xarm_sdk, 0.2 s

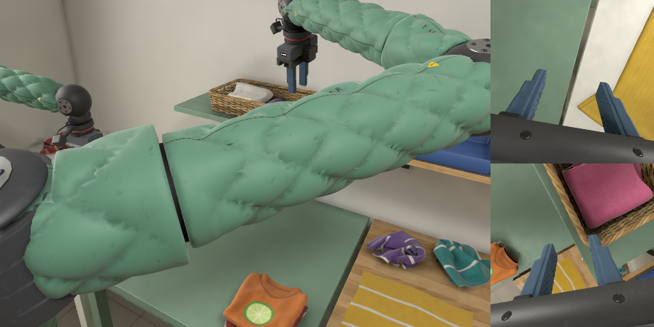R 870 -197 1300, 25 0 -97, 94 -22 25, 38. L 553 281 1043, 5 -5 -100, 0 100 -5, 58. Base. Camera -31 -546 1558, 77 43 -46, 50 -87 3
right.set_servo_cartesian([869.8, -197.0, 1300.4, 165.6, -3.4, 77.5])
right.set_gripper_position(293)
left.set_servo_cartesian([553.5, 280.9, 1042.9, -177.0, 3.0, 180.0])
left.set_gripper_position(452)
base.move(0.0, 0.0, 0.0)

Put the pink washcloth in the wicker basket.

right.set_servo_cartesian([850.8, -204.8, 1302.1, 166.9, -4.0, 73.4])
right.set_gripper_position(324)
left.set_servo_cartesian([553.5, 281.0, 1042.8, -177.0, 3.0, 180.0])
base.move(0.0, -0.1, 0.0)
